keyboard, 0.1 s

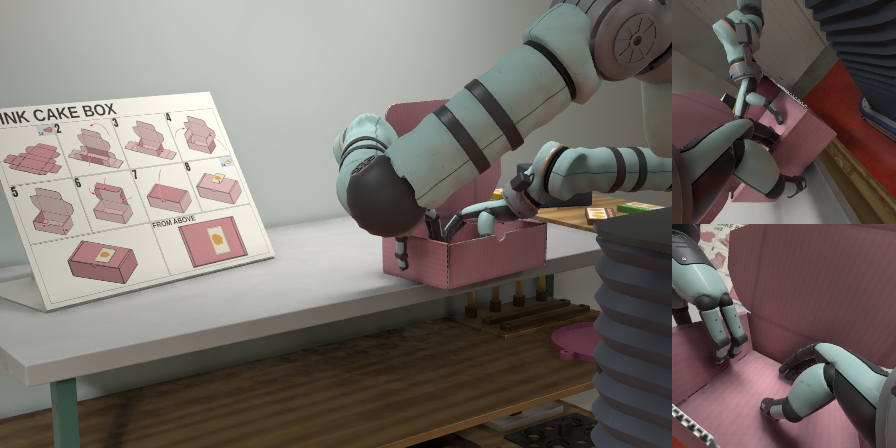R 184 369 1559, -42 86 -29, -68 -9 73, 39, tips 15 16 104, 18 69 105, 4 68 104. L 112 352 1481, -5 100 7, -76 0 -64, 38, tips 13 -16 104, 18 -66 105, 4 -66 105. Base. Camera 385, 0 20 98, 100 2 0

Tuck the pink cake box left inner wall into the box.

R> z7 L> f3 s1 x3 index 0 -1 0 middle 0 -1 0
